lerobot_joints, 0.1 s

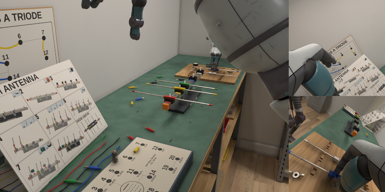R joints 90 67 -94 57 136 -80 -113, 626 -626 46, 0 6 -100, 0 100 6, 0, tips 21 45 153, 24 74 154, 9 54 87. L joints 34 58 28 114 69 -78 1, 625 547 452, 42 -7 -91, -89 16 -42, 119, tips 21 14 152, 30 -130 154, 6 -130 154. Torso joints 508. Base. Camera 286 1056 498, 42 -83 -37, -89 -46 0
{"right_j1.pos": 89.9, "right_j2.pos": 67.5, "right_j3.pos": -93.9, "right_j4.pos": 57.1, "right_j5.pos": 136.0, "right_j6.pos": -80.2, "right_j7.pos": -112.9, "right_grip.pos": 0, "right_thumb_x.pos": 21.4, "right_thumb_y.pos": 44.7, "right_thumb_z.pos": 152.6, "right_index_x.pos": 24.4, "right_index_y.pos": 73.9, "right_index_z.pos": 154.4, "right_middle_x.pos": 8.9, "right_middle_y.pos": 54.1, "right_middle_z.pos": 87.0, "left_j1.pos": 33.8, "left_j2.pos": 58.1, "left_j3.pos": 27.9, "left_j4.pos": 114.5, "left_j5.pos": 69.2, "left_j6.pos": -78.0, "left_j7.pos": 0.9, "left_grip.pos": 100, "left_thumb_x.pos": 21.4, "left_thumb_y.pos": 13.6, "left_thumb_z.pos": 151.9, "left_index_x.pos": 29.9, "left_index_y.pos": -129.6, "left_index_z.pos": 153.6, "left_middle_x.pos": 5.8, "left_middle_y.pos": -130.1, "left_middle_z.pos": 154.5, "t1.pos": 507.9, "forward.pos": 0.0, "left.pos": 0.0, "turn_left.pos": 0.0}

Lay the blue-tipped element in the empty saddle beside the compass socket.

{"right_j1.pos": 91.7, "right_j2.pos": 69.4, "right_j3.pos": -92.9, "right_j4.pos": 61.6, "right_j5.pos": 134.5, "right_j6.pos": -80.2, "right_j7.pos": -109.3, "right_grip.pos": 0, "right_thumb_x.pos": 22.6, "right_thumb_y.pos": 54.9, "right_thumb_z.pos": 149.3, "right_index_x.pos": 25.9, "right_index_y.pos": 64.2, "right_index_z.pos": 151.5, "right_middle_x.pos": 8.9, "right_middle_y.pos": 54.0, "right_middle_z.pos": 84.4, "left_j1.pos": 33.8, "left_j2.pos": 58.1, "left_j3.pos": 27.9, "left_j4.pos": 114.5, "left_j5.pos": 69.2, "left_j6.pos": -78.0, "left_j7.pos": 0.9, "left_grip.pos": 100, "left_thumb_x.pos": 21.4, "left_thumb_y.pos": 13.5, "left_thumb_z.pos": 151.9, "left_index_x.pos": 29.9, "left_index_y.pos": -129.6, "left_index_z.pos": 153.6, "left_middle_x.pos": 5.8, "left_middle_y.pos": -130.1, "left_middle_z.pos": 154.5, "t1.pos": 508.0, "forward.pos": 0.0, "left.pos": 0.0, "turn_left.pos": 0.0}
